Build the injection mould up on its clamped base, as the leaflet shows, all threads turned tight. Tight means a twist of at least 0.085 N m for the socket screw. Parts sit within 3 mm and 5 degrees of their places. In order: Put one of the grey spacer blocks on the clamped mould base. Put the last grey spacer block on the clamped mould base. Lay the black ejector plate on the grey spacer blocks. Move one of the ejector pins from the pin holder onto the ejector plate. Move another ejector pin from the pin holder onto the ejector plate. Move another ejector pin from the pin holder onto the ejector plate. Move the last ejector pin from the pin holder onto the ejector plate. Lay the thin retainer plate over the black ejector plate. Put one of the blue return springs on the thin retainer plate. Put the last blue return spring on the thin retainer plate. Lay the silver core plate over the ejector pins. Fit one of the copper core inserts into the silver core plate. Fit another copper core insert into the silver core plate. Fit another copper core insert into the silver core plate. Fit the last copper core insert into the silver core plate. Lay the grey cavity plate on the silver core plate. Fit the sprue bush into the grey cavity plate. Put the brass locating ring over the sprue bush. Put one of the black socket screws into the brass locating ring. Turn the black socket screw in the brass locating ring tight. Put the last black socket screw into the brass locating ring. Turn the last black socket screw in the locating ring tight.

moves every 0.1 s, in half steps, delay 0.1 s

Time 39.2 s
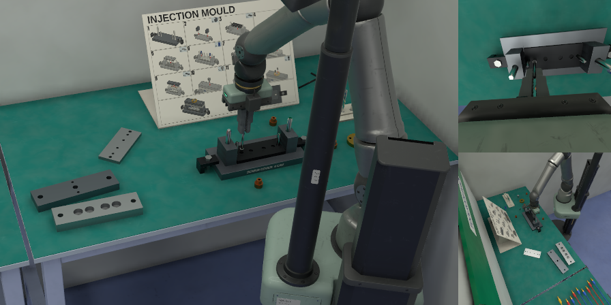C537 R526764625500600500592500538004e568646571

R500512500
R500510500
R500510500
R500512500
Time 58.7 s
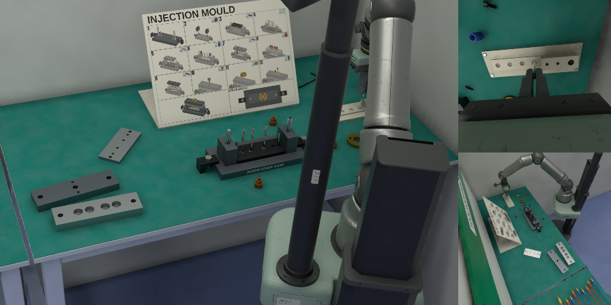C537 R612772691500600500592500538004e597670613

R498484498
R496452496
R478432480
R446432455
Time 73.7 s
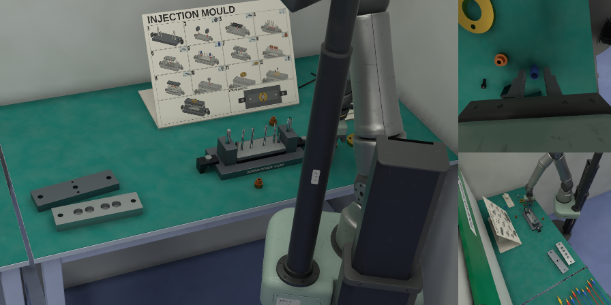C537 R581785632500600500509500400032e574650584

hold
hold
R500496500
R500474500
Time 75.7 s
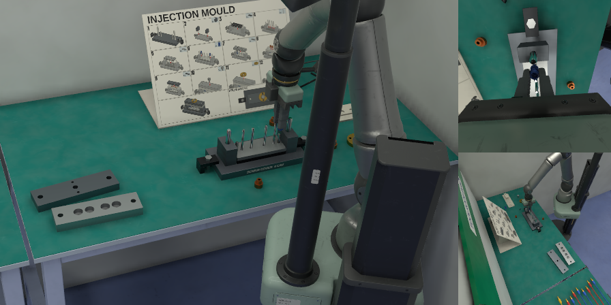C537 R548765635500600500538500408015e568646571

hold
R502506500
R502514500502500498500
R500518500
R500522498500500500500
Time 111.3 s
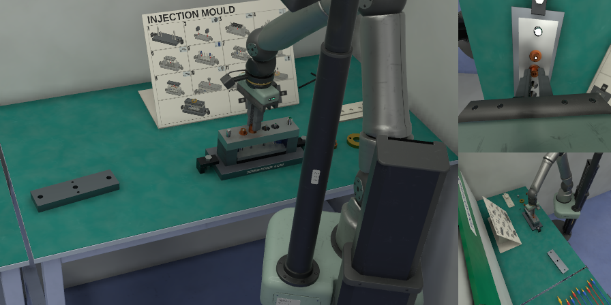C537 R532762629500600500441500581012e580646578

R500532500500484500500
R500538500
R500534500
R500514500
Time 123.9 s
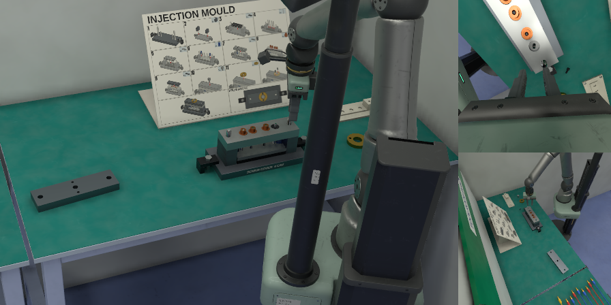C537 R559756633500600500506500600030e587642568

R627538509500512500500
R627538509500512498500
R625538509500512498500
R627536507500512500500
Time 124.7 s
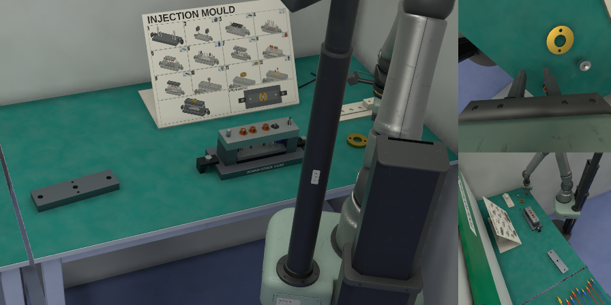C537 R614772637500600500524500597030e603645577

R599528505500508500500
R567520504502506498500
R530508501502504498500
hold
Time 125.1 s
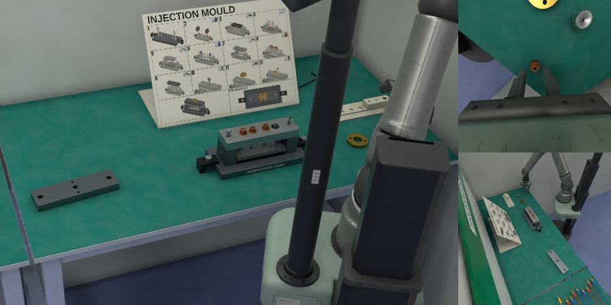C537 R633778638500600500530500595030e613650583

hold
hold
hold
R498514500
R500526500
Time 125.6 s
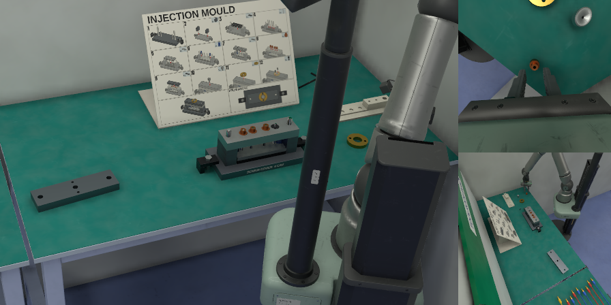C537 R633778638500600500530500595030e613650583

R500532500
R500528500
R500518500
R500506500
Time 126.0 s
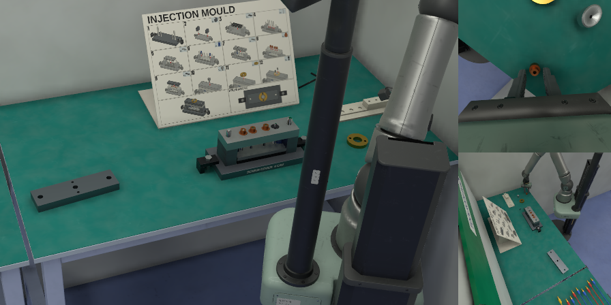C537 R633784638500600500530500595030e615653587

hold
hold
R500500500498500500470
hold
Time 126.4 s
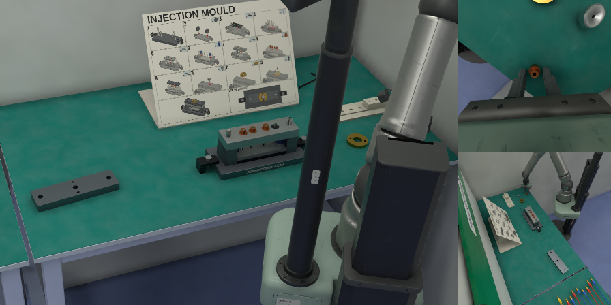C537 R633785638500600500530500595030e615653587

R500500500500500500500
hold
hold
hold
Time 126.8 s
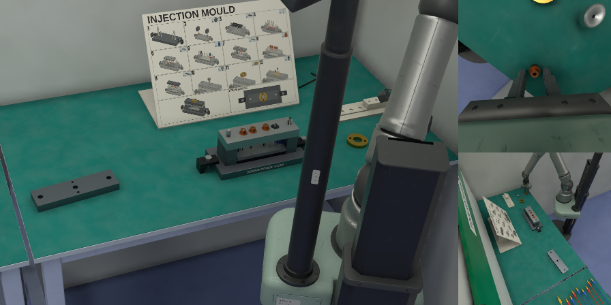C537 R633785638500600500530500595022e615653587

hold
hold
R498482500
R498454500
R476438500
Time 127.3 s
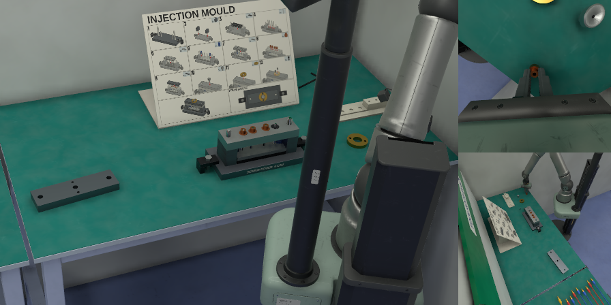C537 R633783638500600500530500595013e615652586

R438442497500502500500
R407452496
R397462495500502500500
R395468495500504502500
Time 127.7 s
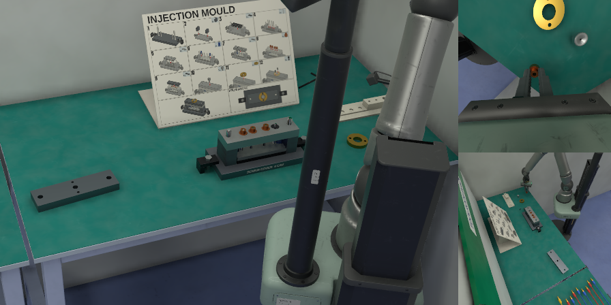C537 R621771637500600500531500595013e606646577

R393470495
R393470495500504500500
R393470495
R393470495500502502500
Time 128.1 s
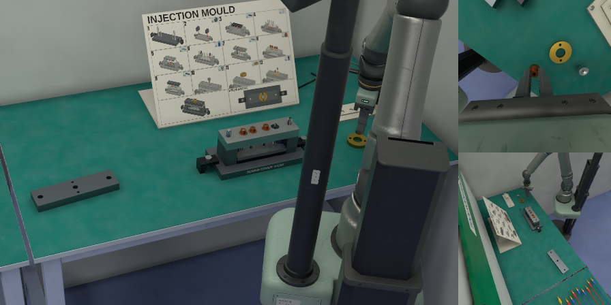C537 R598764636500600500533500594013e597643571

R393468497500502502500
R393468497500504500500
R395470495
R393474495500502502500
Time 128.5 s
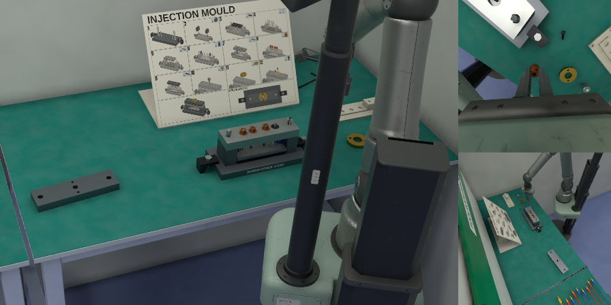C537 R574757635501600500536499593013e591641567

R391480495500504502500
R405496496
R430518498
R460526498
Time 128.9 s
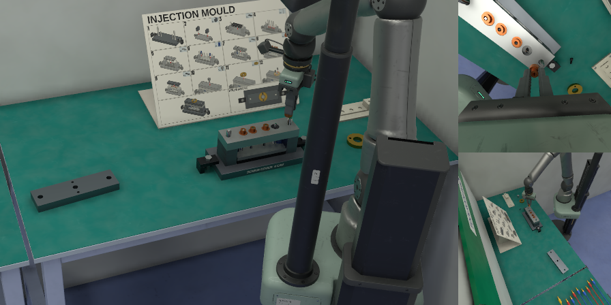C537 R552753634500600501538499593013e586642569

R484514499
R498502500500502500500
R500500500
hold
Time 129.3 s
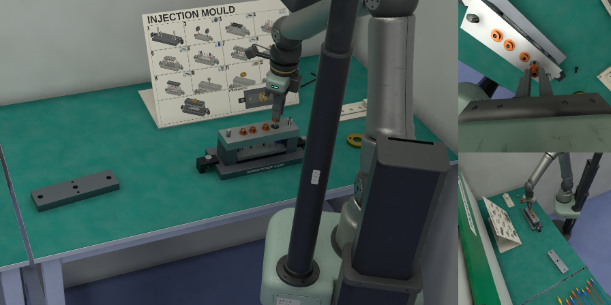C537 R546757634500600500538499592013e584643572

hold
R500506500
R500514500
R500518500
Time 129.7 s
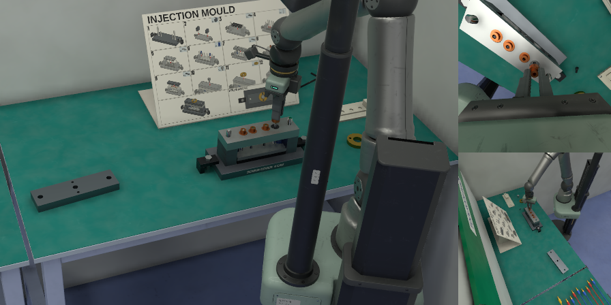C537 R546758634500600500538500592013e584643573

R500520500
R500522500
R502520500
R500512500
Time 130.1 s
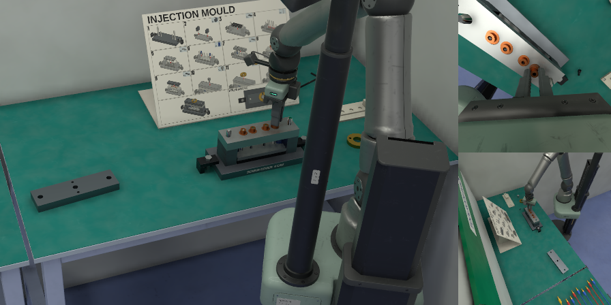C537 R546762634500600500538500592013e583645575

hold
hold
R500502500498542502500
R500496498500586502500
R500494498500602500500
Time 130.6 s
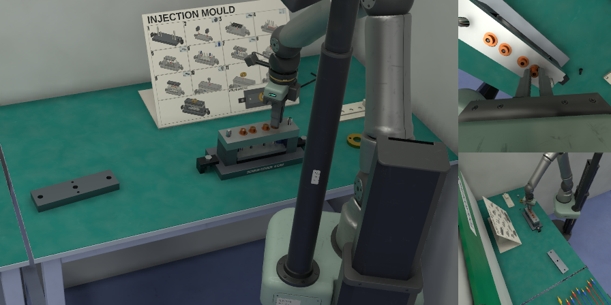C537 R546762634500600500549500587013e583645576

R498496498500596500500
R498506500500560500500
R500510500500522500500
hold
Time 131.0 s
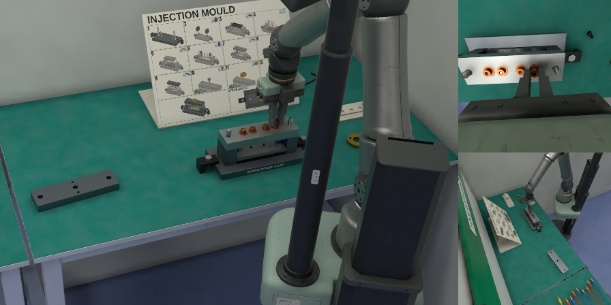C537 R546762633500600500592500540013e580644574

hold
hold
R500500500500500500509
hold
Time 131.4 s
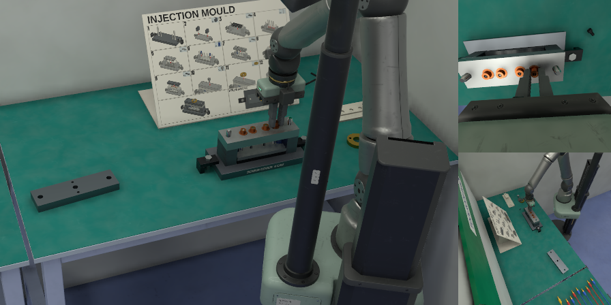C537 R546763634500600500592500538013e580645575

hold
R500500500500492500509
R500500500500452500500
R500500502500410500500
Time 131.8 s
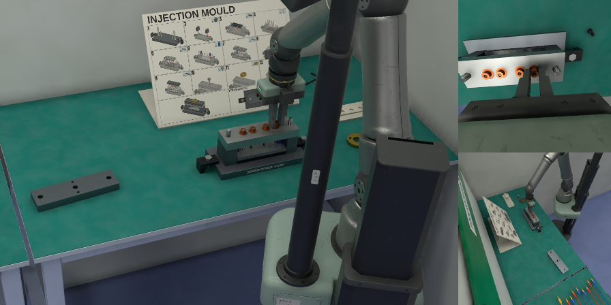C537 R546763633500600500591500540013e580645575

R502500502500392500500
R502500502500396500500
R500500500500434500500
hold
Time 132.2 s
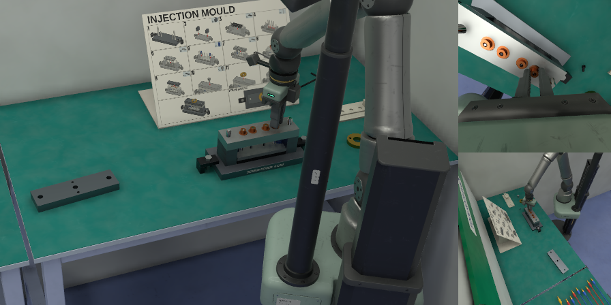C537 R546763634500600500541500591013e583645576

R500500500
R500500500500500500500
R500500500500500500490
hold
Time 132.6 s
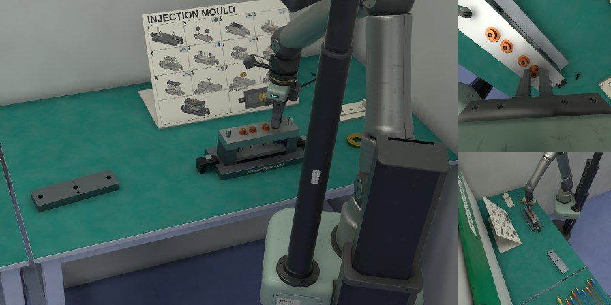C537 R546763634500600500532500595013e584645577

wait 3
R500494500
R500490500500494500500
R500488500500464500500
R500492500500438500500
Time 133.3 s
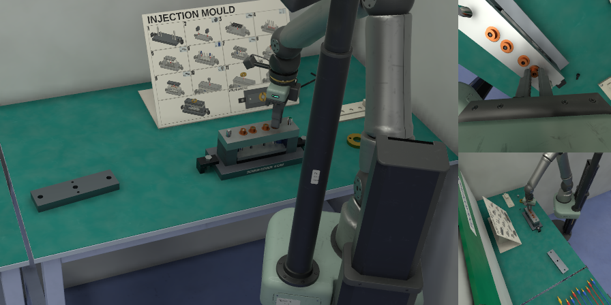C537 R546763634500600500530500595012e584645577

R500512500500454500500
R500530500500482500500e492508519
R500538500
R500536500
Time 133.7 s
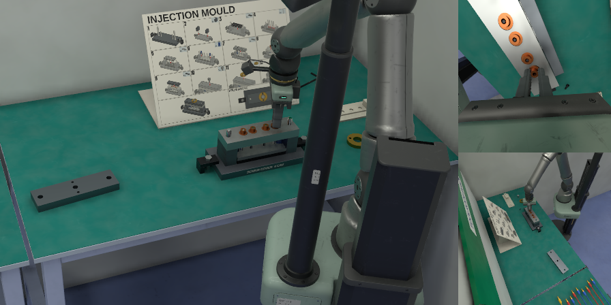C537 R546764634499600500499500600013e584645578

R500514500
R500500500
R500496500
hold
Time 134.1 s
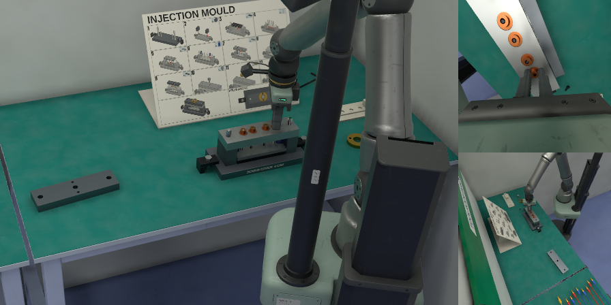C537 R546765634500600500499500600012e584646578

hold
R500496500500502500510
R500496500500502500509
hold
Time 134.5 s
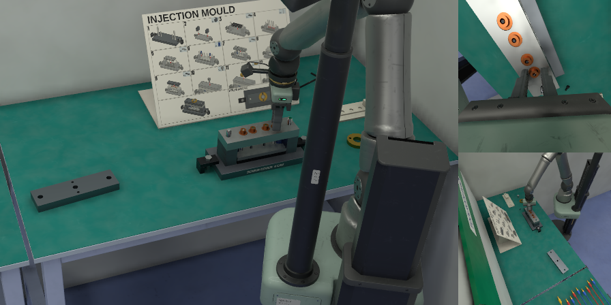C537 R546765634500600500500500600022e584646578

hold
R500484498
R498452498500498500500
R473436488500496500500
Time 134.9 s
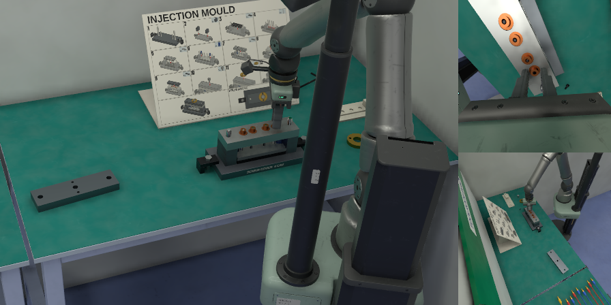C537 R546762634500600500500500600021e584645577

R433444474500492500500
R405470464500488500540
R390500459500486500540
R388522456500486500540
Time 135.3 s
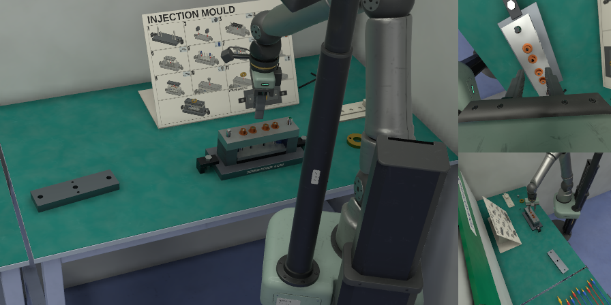C537 R531752628500600500493500600051e582643571

R386528456500488500517
R386530456500488500500
R386530456500486500500
R388530456500486502500
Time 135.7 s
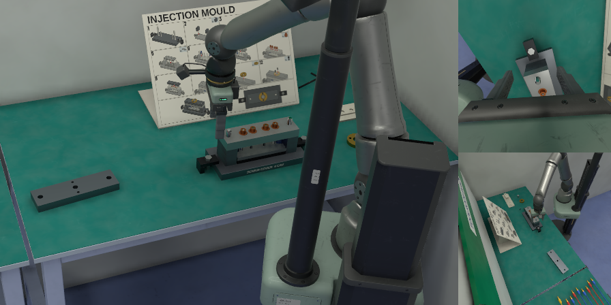C537 R505758618501600500483500598078e571648579

R388528456500486502500
R386530458500486500500
R386530458500486500500
R388530456500488502500
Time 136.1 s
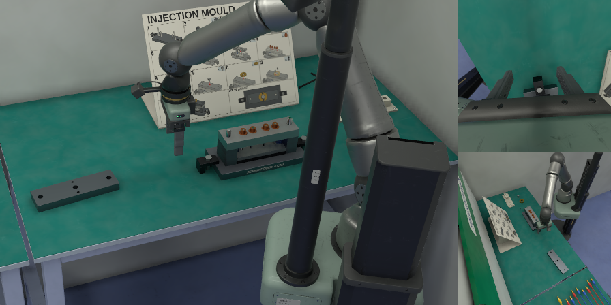C537 R480765609501600500472500596078e555656584

R388528456500488502500
R388528456500486500500
R386530458500486500500
R388530458500486502500
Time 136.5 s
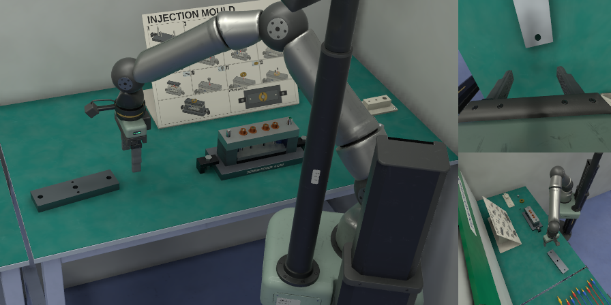C537 R456771599501600500463500593078e537669586

R388528458500486502500
R396526459500488502500
R413524465500490502500
R442516479
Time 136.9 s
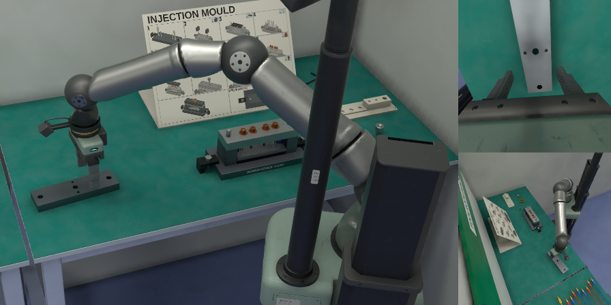C537 R432777589501600500454500589078e519687581

R475506492500498500500
hold
hold
R500500500
R500510500500500502500
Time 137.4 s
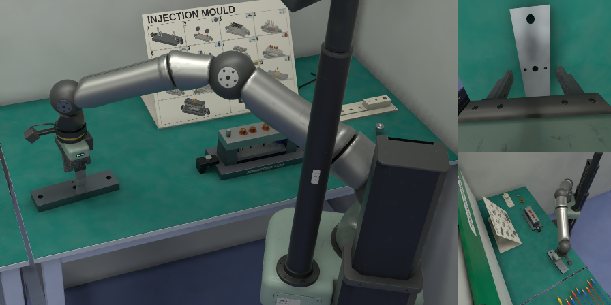C537 R427778588501600500452501588078e513695578

R498526502
R500538504
R500540502
R500532500
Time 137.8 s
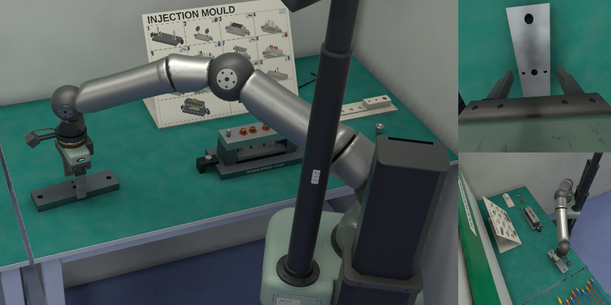C537 R427783588500600500452500588078e513696579

R500514498500500502500
hold
R500498500
hold
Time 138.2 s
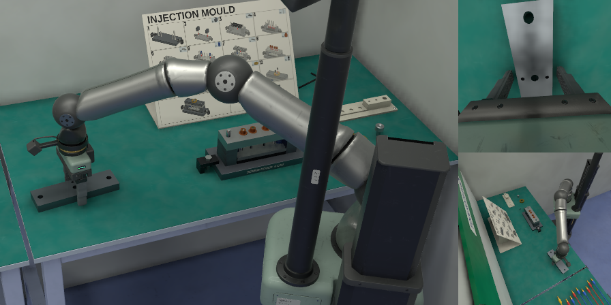C537 R427787588499600500452500588078e512698579

R500500500500498500460
R500500500500498500460
R500500500500500500460
R500500500500500500490
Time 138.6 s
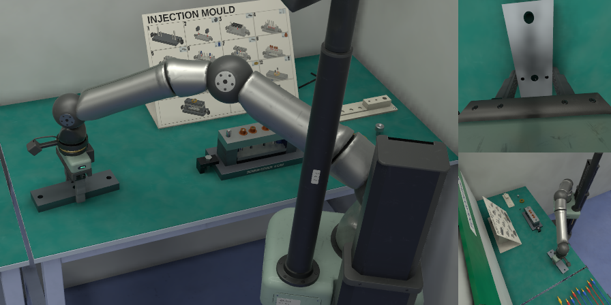C537 R427787588499600500452500588058e512698579

R500484500500500500490
R500456500500502500490
R506418503
R521388508
R546386518
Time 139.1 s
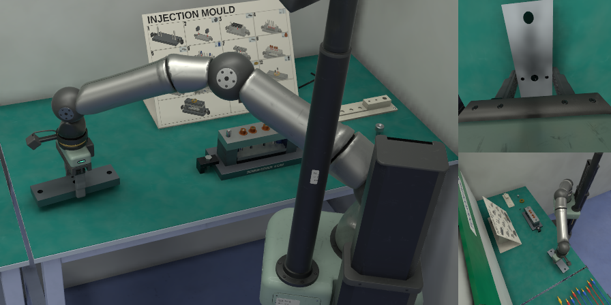C537 R427780588499600500452500588058e514694579

R571408530502502500500
R592438536500504500500
R600462539
R604470541500502500500
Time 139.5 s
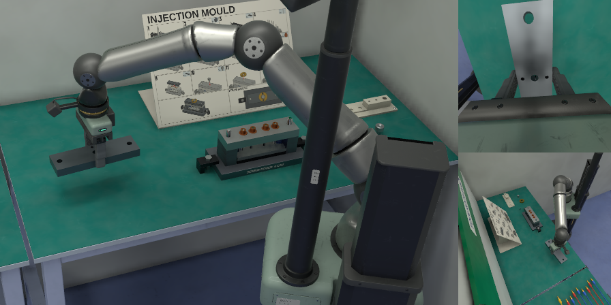C537 R442763594499600500454499589058e528676582

R604474539
R606474539500504498500
R604476539
R604476539500504500500
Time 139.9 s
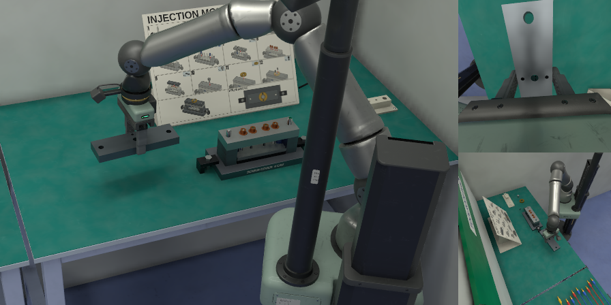C537 R464759602499600500455500589058e545663585

R604476539
R604474539502504500500
R602476539
R602476539500504498500
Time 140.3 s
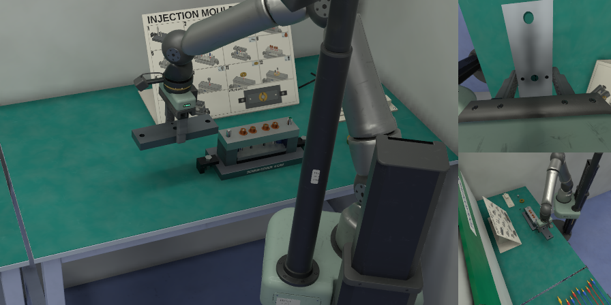C537 R487756611498600500457499590058e561653583

R604476541
R602476539500502500500
R604476539500504500500
R604480539
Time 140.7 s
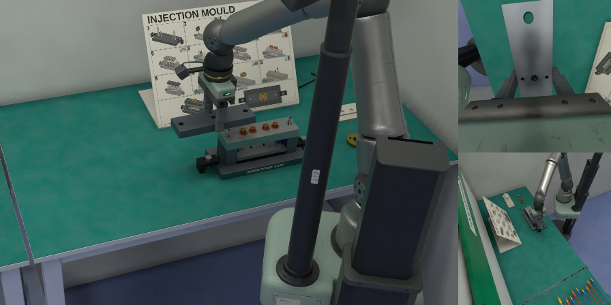C537 R509753620499600500459499591058e574647578

R602486539
R587502535500504500500
R564520524
R537522513
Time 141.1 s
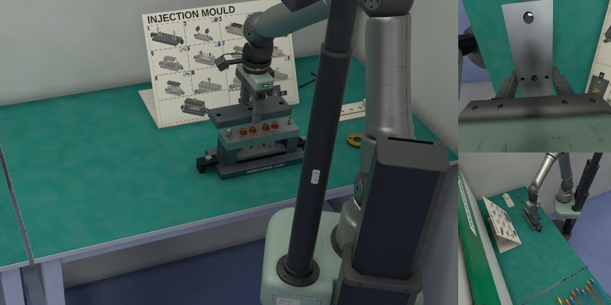C537 R531753628498600500461500592058e583644573

R514508505
hold
hold
hold
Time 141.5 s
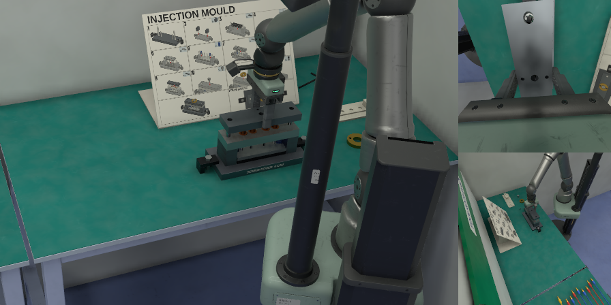C537 R535757630499600500461500592058e584644575

hold
R500496498
R500502498502500498500
R500508498
R500512500
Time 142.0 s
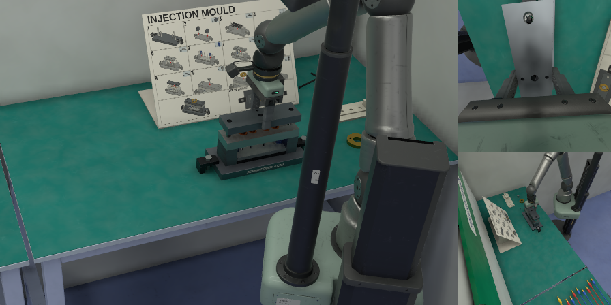C537 R535759630499600500462499592058e584645576

R502516500
R500514498
R500504498
R500494500
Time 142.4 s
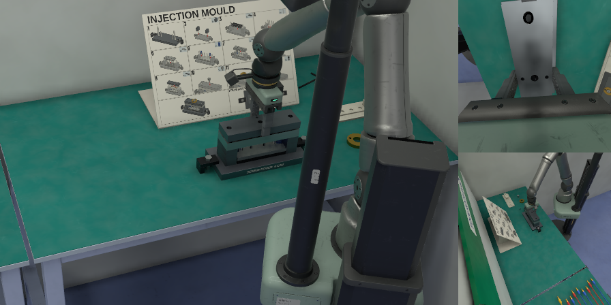C537 R535764630500600500462499592058e583646579

hold
hold
R500500500500500502512
hold
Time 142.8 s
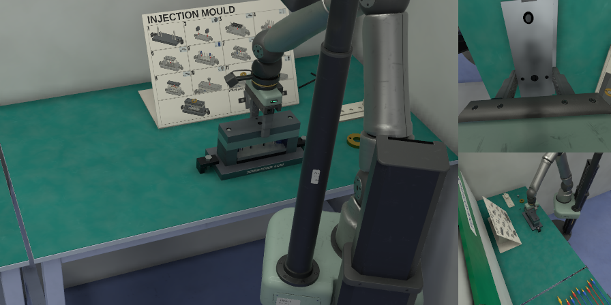C537 R535764630500600500461500592058e582646580

R502502498
hold
R500482500
R500448500
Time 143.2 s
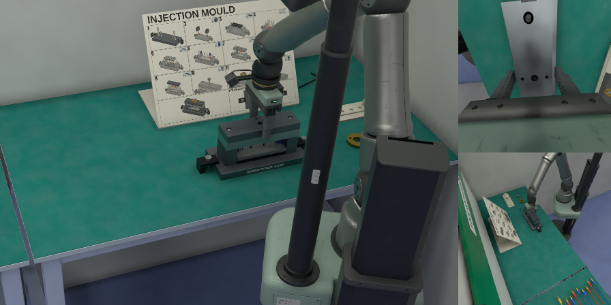C537 R535764630499600500462499592070e583646580

R525436508
R571454526
R602484539500500500470
R614514542
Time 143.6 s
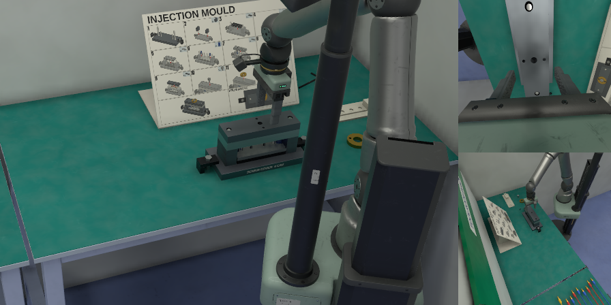C537 R542753632499600501461499592070e586643572

R616532544500500498500
R618536546
R618536544
R616536544
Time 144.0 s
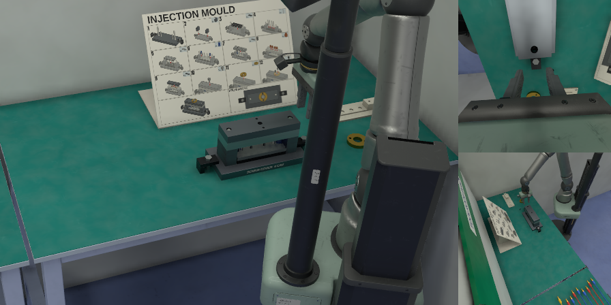C537 R568759642499600500461500592040e594644575

R616536544
R618536544
R616536544500500498500
R616536544
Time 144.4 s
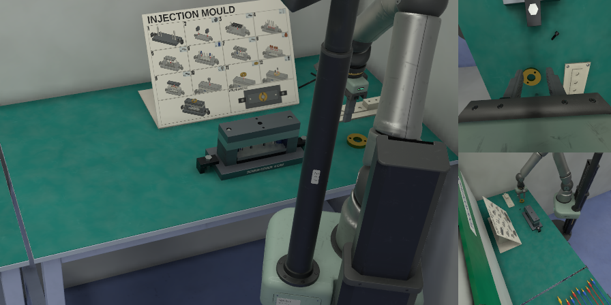C537 R593767652499600500461500592040e603649584

R608532541
R593528534
R562520523
R525508510
